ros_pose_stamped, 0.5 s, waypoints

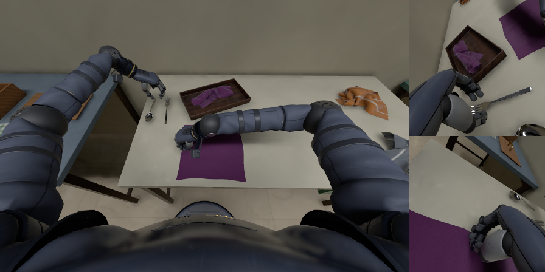R 406 83 854, 0 0 -100, 31 95 0, 0, tips 15 41 123, 23 53 124, 6 54 124, -10 41 60, -22 40 54. L 646 236 944, 1 -1 -100, -24 97 -2, 25, tips 15 -27 124, 23 -67 125, 6 -67 125, -10 -40 66, -22 -39 59. Base. Head 0 57. Camera 120 0 1401, 54 0 -84, 0 -100 0
right_pose: {position: {x: 0.4062, y: 0.0830, z: 0.8540}, orientation: {x: 0.157, y: 0.988, z: 0.000, w: 0.000}}
right_gripper: {position: 0.0000}
right_thumb: {thumb_x: 0.0153, thumb_y: 0.0412, thumb_z: 0.1229}
right_index: {index_x: 0.0232, index_y: 0.0531, index_z: 0.1243}
right_middle: {middle_x: 0.0064, middle_y: 0.0536, middle_z: 0.1244}
right_ring: {ring_x: -0.0098, ring_y: 0.0413, ring_z: 0.0597}
right_little: {little_x: -0.0217, little_y: 0.0402, little_z: 0.0542}
left_pose: {position: {x: 0.6463, y: 0.2355, z: 0.9437}, orientation: {x: -0.122, y: 0.992, z: -0.007, w: 0.004}}
left_gripper: {position: 0.0248}
left_thumb: {thumb_x: 0.0147, thumb_y: -0.0274, thumb_z: 0.1240}
left_index: {index_x: 0.0235, index_y: -0.0671, index_z: 0.1253}
left_middle: {middle_x: 0.0065, middle_y: -0.0673, middle_z: 0.1249}
left_ring: {ring_x: -0.0100, ring_y: -0.0402, ring_z: 0.0658}
left_little: {little_x: -0.0216, little_y: -0.0386, little_z: 0.0592}
base: {forward: 0.0000, left: 0.0000, turn_left: 0.000}
head: {pan: 0.000, tilt: 1.001}

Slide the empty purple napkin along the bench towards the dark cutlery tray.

right_pose: {position: {x: 0.4053, y: 0.0933, z: 0.8661}, orientation: {x: 0.153, y: 0.988, z: 0.000, w: 0.000}}
right_gripper: {position: 0.0041}
right_thumb: {thumb_x: 0.0153, thumb_y: 0.0382, thumb_z: 0.1249}
right_index: {index_x: 0.0242, index_y: 0.0575, index_z: 0.1261}
right_middle: {middle_x: 0.0064, middle_y: 0.0556, middle_z: 0.1256}
right_ring: {ring_x: -0.0098, ring_y: 0.0403, ring_z: 0.0662}
right_little: {little_x: -0.0208, little_y: 0.0388, little_z: 0.0597}
left_pose: {position: {x: 0.6524, y: 0.2346, z: 0.9378}, orientation: {x: -0.049, y: 0.999, z: -0.001, w: 0.002}}
left_gripper: {position: 0.0251}
left_thumb: {thumb_x: 0.0146, thumb_y: -0.0272, thumb_z: 0.1240}
left_index: {index_x: 0.0234, index_y: -0.0663, index_z: 0.1254}
left_middle: {middle_x: 0.0064, middle_y: -0.0677, middle_z: 0.1250}
left_ring: {ring_x: -0.0100, ring_y: -0.0402, ring_z: 0.0656}
left_little: {little_x: -0.0211, little_y: -0.0387, little_z: 0.0589}
base: {forward: -0.0001, left: 0.0000, turn_left: 0.000}
